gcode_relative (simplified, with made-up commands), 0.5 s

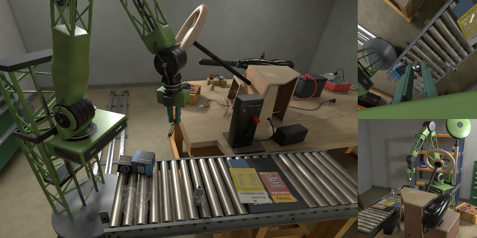R 558 15 235, 6 2 -100, 99 -10 6, 19. Base. Camera 781 -586 643, -28 81 -52, 94 34 3

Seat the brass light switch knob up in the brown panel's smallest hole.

G91 G1 X-80.1 Y-27.5 Z12.9 A9.0 B2.1 C-9.0 S0.0
